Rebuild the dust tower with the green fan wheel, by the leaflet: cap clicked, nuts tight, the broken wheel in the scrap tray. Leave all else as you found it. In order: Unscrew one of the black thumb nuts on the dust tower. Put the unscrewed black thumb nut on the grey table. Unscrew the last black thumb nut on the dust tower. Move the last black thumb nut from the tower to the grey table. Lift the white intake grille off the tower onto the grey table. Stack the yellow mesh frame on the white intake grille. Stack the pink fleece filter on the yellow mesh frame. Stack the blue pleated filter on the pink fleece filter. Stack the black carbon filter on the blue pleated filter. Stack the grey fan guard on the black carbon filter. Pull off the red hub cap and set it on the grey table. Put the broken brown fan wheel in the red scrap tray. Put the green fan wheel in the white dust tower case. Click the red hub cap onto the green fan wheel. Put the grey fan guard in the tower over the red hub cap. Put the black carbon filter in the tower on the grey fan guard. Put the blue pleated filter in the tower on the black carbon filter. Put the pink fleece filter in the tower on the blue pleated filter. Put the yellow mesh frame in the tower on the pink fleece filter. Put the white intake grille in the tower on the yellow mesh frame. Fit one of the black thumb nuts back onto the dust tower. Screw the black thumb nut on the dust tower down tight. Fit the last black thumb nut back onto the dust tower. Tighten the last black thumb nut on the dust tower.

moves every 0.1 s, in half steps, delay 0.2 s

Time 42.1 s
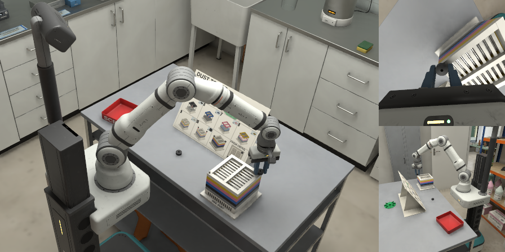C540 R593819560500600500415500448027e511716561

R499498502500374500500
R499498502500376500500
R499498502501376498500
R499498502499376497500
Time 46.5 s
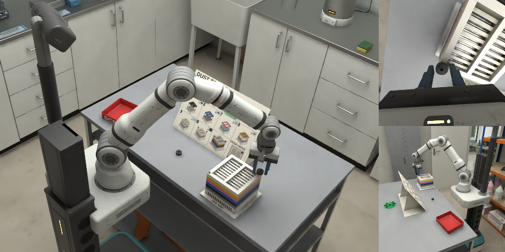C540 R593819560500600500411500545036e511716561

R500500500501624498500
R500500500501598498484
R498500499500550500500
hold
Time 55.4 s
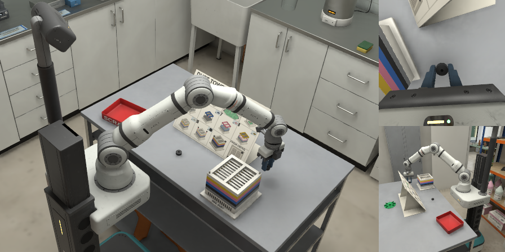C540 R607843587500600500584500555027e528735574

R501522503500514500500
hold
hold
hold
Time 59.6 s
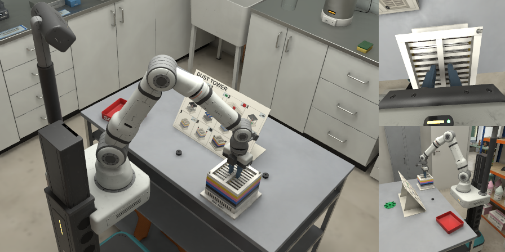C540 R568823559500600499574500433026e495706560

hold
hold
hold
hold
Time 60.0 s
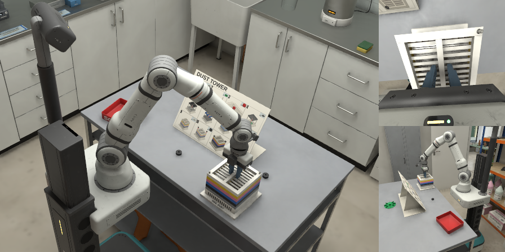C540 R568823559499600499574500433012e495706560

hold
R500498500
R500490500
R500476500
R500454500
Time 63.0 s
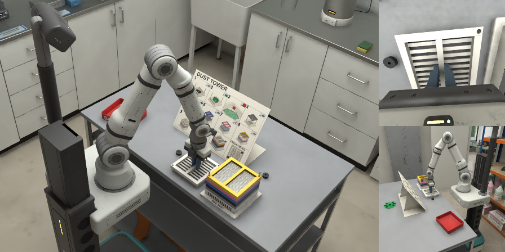C540 R531849593499600500574500433011e493706578

R500520500
R502520501500500500515
R500512500
hold
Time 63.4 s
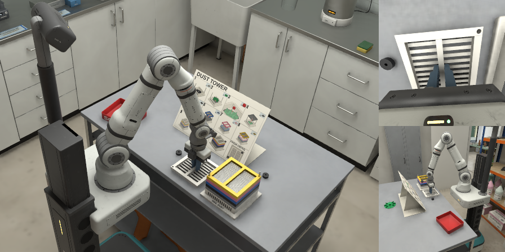C540 R531852593499600500574501433011e496708579

hold
hold
hold
R500498500
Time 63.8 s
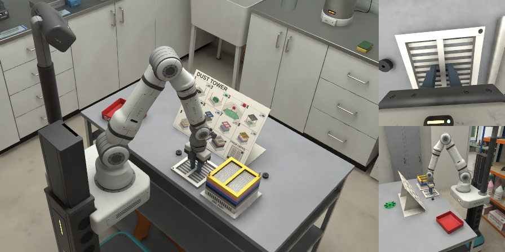C540 R531853593499600500574501433026e497709579

R500486500
R500470500
R502444497
R509420491
R520406481
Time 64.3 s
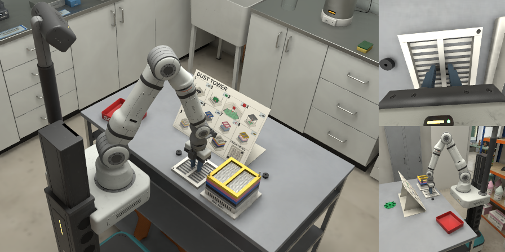C540 R531849593499600500574501433026e491705577

R531406469
R547418457
R558430445
R567446437
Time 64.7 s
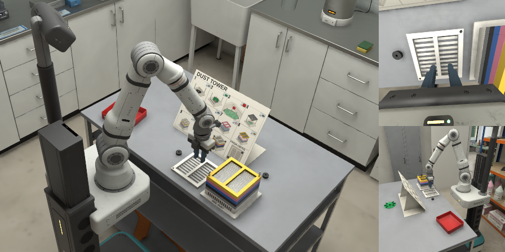C540 R538828587499600500574501433026e478700569

R573460431
R578474429
R578484429
R575492432
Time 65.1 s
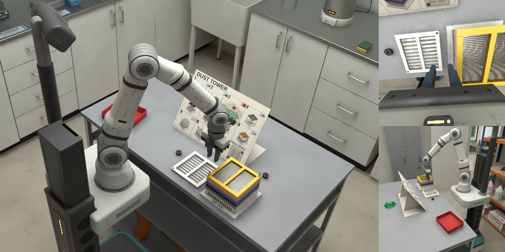C540 R553818573499600500574501433026e482700565

R566500438
R548508456
R525512475
R510508490
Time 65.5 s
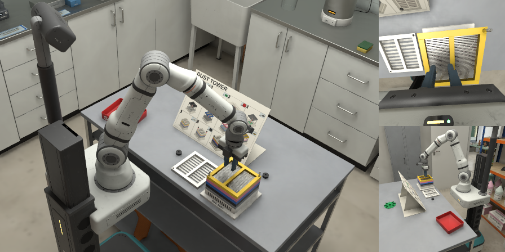C540 R566818561498600500574501433026e492704561

hold
hold
hold
hold
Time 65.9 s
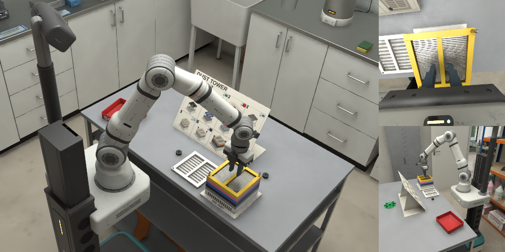C540 R568819559499600500574501433026e494705560

hold
R500514500
R499528502
R499536502
R500532500
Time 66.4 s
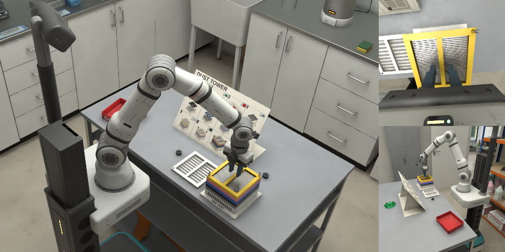C540 R568822559499600500574501433026e495706560

R500520500
hold
hold
R498498499500500500482
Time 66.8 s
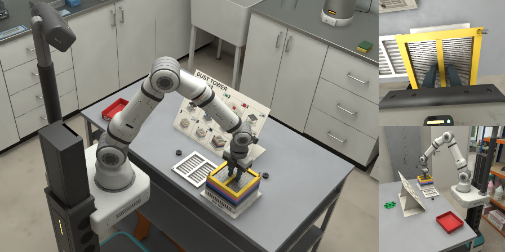C540 R568827559499600500574501433026e498707560

hold
hold
hold
hold
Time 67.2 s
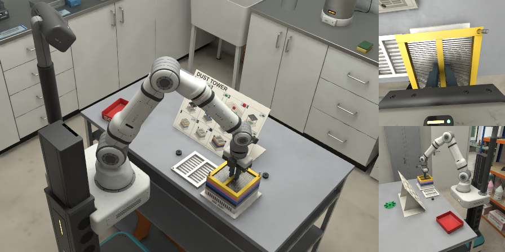C540 R568827559499600500574501433012e497707560

hold
R500500500500500500496
R500496500
R500490500
R500472500
R500456500
R500440500
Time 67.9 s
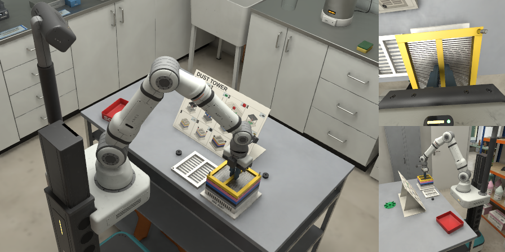C540 R568823559499600500574501433011e496707560

R498434503
R484448516
R464470532
R441486552
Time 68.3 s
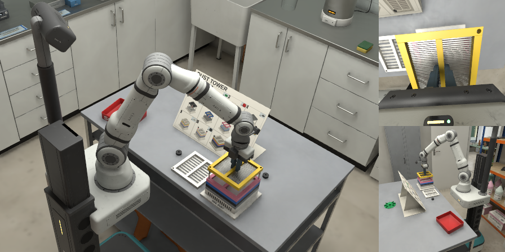C540 R567812560499600500574501433011e489703561

R428490568
R420494574
R420496574
R420502574
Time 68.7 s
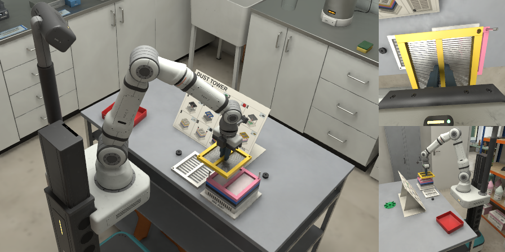C540 R550810575499600499574500433011e476699564

R422512571
R435542560
R450572548
R468594533
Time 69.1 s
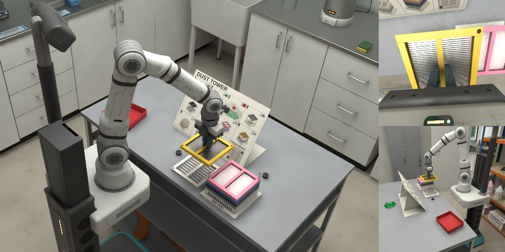C540 R537813587499600499574500433011e467697567

R479602521
R488598509
R494586506
R498566503501500498500
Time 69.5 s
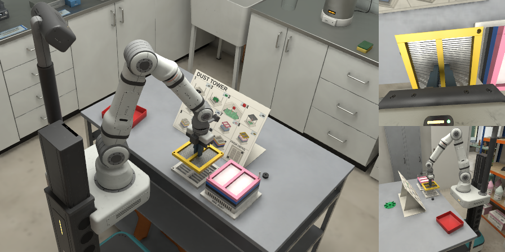C540 R531834592499600499574501433011e480700573

R499548502
R498524499
hold
hold
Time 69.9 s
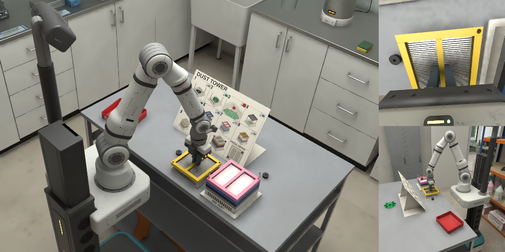C540 R531845593499600500574500433011e489704577

hold
hold
R502508501
R500516500
R500520500
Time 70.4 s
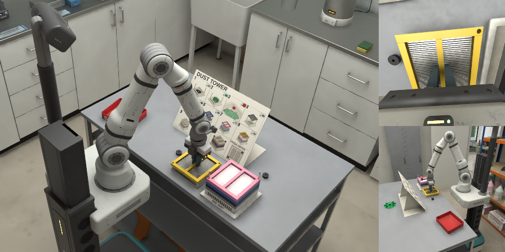C540 R531845593499600500574500433011e490705577

R500518500499500502515
R500512500
hold
hold
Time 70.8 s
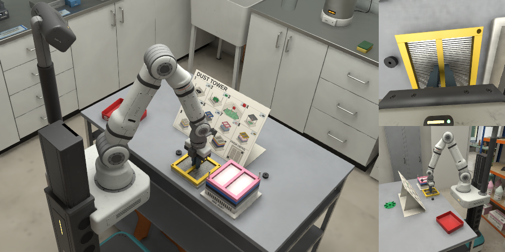C540 R531849593499600500574501433016e493707578

hold
hold
R500496500
R500486500
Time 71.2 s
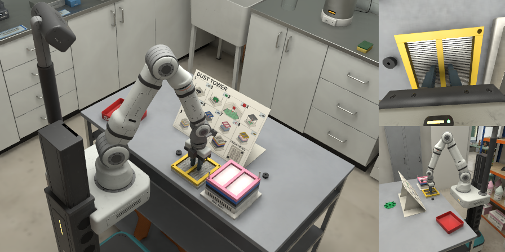C540 R531849593499600499574501433026e493707578

R501470498
R507442492
R516418484
R535412467
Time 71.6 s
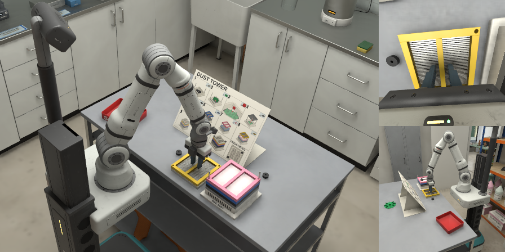C540 R532843592499600499574501433026e488704576

R553422450
R570442436500500500500
R578462426
R582478422
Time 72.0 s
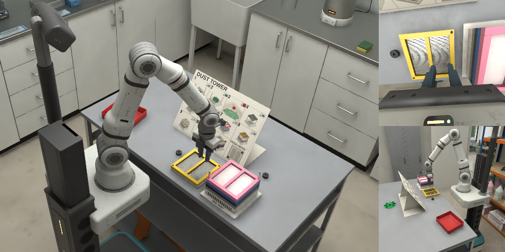C540 R544825581499600500574501433026e480700568

R584488423
R582494427
R575498432
R556502449
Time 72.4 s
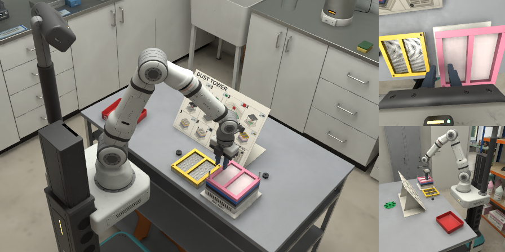C540 R561823565499600500574501433026e490703563

R535502467
R515500485
R505498496
R500500500
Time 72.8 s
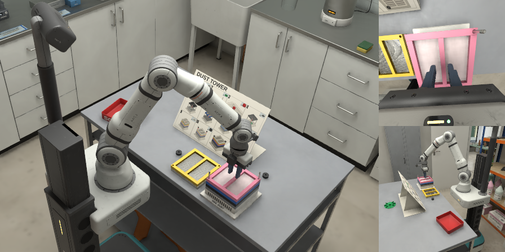C540 R568823559499600500574501433026e496706560

hold
R500502500
R500514500
R499526502
R499534502
R500530500
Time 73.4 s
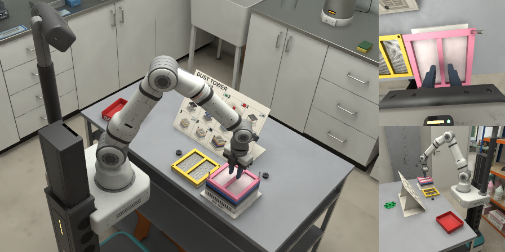C540 R568826559499600500574501433026e497707560

R500518500
R500506500
R500500500
R500500500501500498482
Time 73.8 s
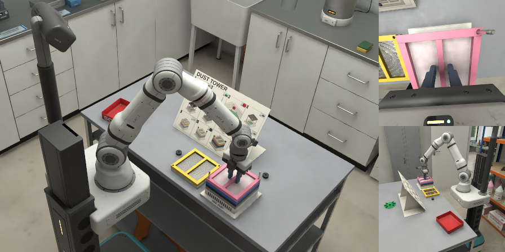C540 R568830559499600500574501433026e500709560

hold
hold
hold
hold
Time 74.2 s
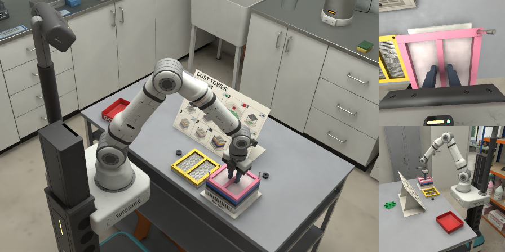C540 R568830559500600500574500433012e499708560

hold
R500498500500500500496
R500490500
R500480500
R498456499
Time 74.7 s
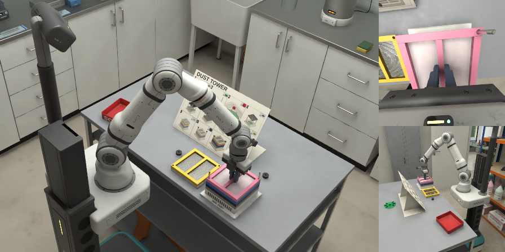C540 R568829559500600500574500433011e499708560

R498436499
R500424500
R496430503
R485448515
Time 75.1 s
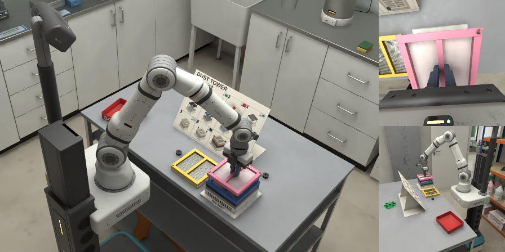C540 R568816559500600500574500433011e492705560

R467466530
R448478549
R434484562
R425488568
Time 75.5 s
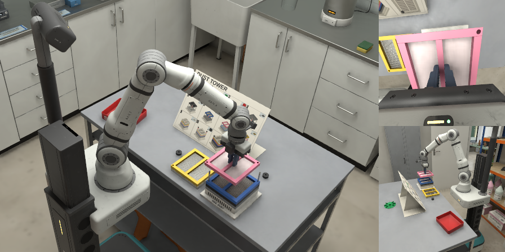C540 R562810565500600500574500433011e483701562

R422492571
R423504572
R425520568
R435544560
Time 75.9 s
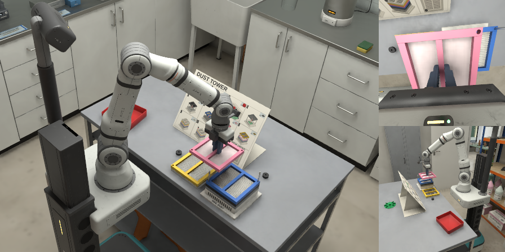C540 R544809581500600500574500433011e470697565

R446566552
R460584539
R473594528
R484590516
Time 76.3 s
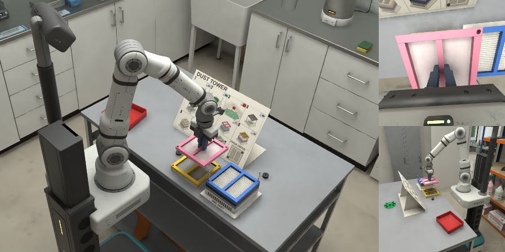C540 R533824591500600500574500433011e471697569

R492578507
R496560503500500500500
R497544501
R499522502
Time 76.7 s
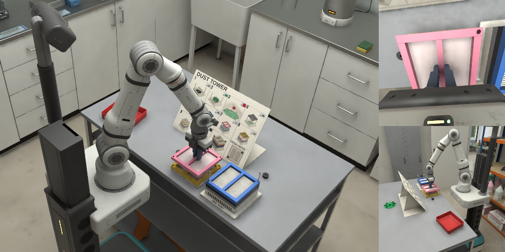C540 R531838593499600500574500433011e483702574

R500506500
hold
hold
R500508500
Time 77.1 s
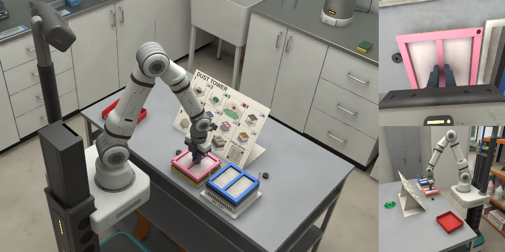C540 R531841593500600500574500433011e486703575

R500516500
R502520501
R502518501500500500515
R500512500
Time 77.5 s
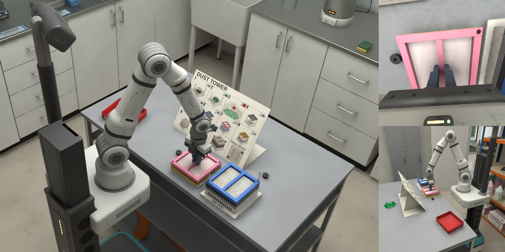C540 R531844593499600500574500433011e488704576

hold
hold
R500496500
R500486500
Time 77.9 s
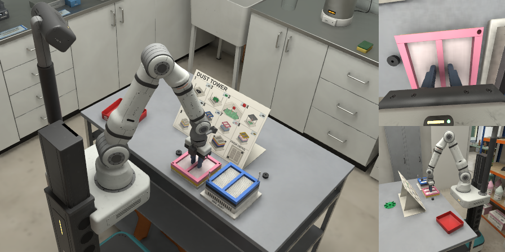C540 R531845593500600500574500433026e490705577

R501472498
R515452485
R531438469
R552440451
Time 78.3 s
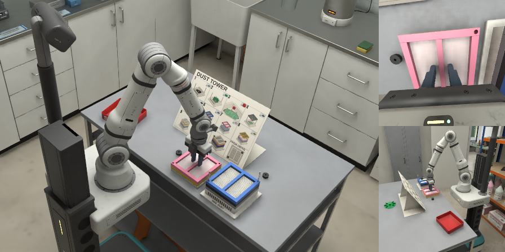C540 R532840592500600500574500433026e485703574

R566452439
R575464432
R576470430
R575474427
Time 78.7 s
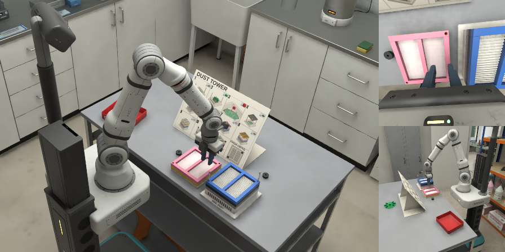C540 R547828578499600500574501433026e484701568

R577480428
R575488432
R566496439
R545508456
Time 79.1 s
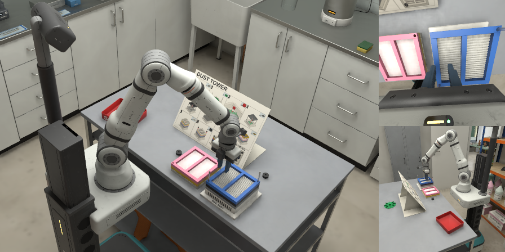C540 R561825565499600500574501433026e492704563

R524516477
R508512493
hold
R500500500
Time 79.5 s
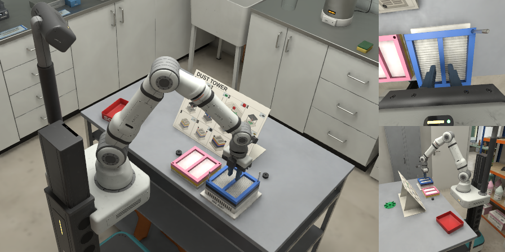C540 R568827559499600500574501433026e498707560

hold
R500502500
R500512500
R500526500
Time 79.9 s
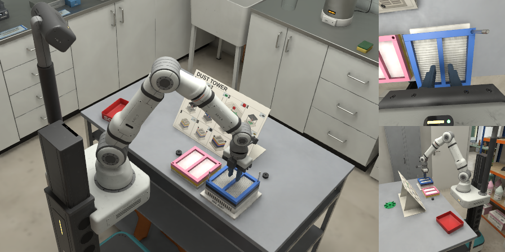C540 R568827559499600500574500433026e498707560

R500534500
R498532499
R498518499
hold
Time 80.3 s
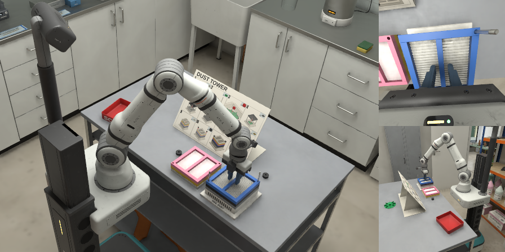C540 R568833559499600500574500433026e501709560

hold
R500500500500500500482
hold
hold
hold
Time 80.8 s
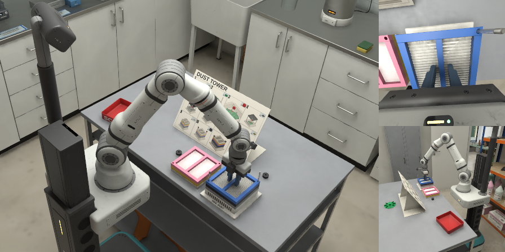C540 R568834559499600500574500433017e502710560

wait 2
R499496502500500500496
R499482502
R500464500
R500442500
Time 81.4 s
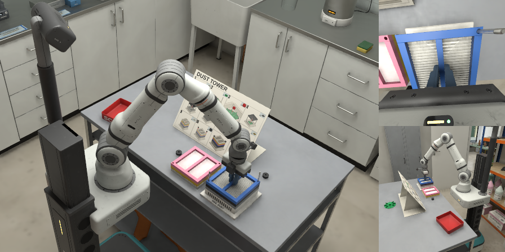C540 R568833559499600500574500433012e501709560

R500426500
R500418500
R496420503
R482428515
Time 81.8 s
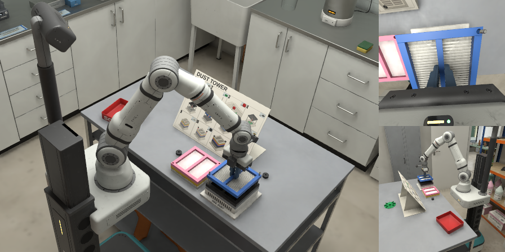C540 R568821559500600500574500433011e493705560

R463440534
R438462557
R423484572
R416500577
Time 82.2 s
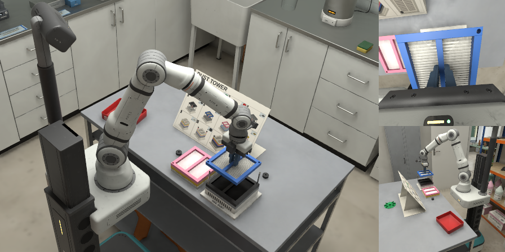C540 R563807564500600500574500433011e481700562

R416512577
R420528574
R424548570
R437572559
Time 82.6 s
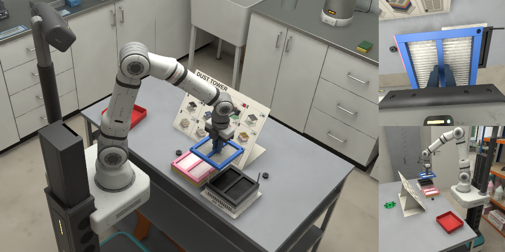C540 R543809582500600499574500433011e468697565

R451588546
R469596531
R483594518
R492574507
